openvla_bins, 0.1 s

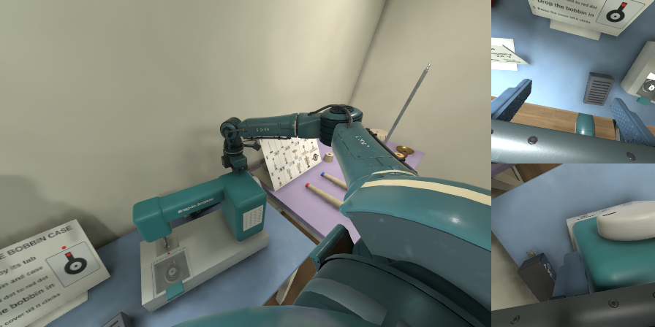R -34 65 635, 5 85 52, 46 44 -77, 0. L -484 217 216, 0 81 59, 79 -36 50, 110. Base. Head -38 36. Camera 620, 0 -81 -59

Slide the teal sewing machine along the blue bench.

130 129 127 128 130 128 1 128 128 128 128 128 128 255 128 128 128 128 128
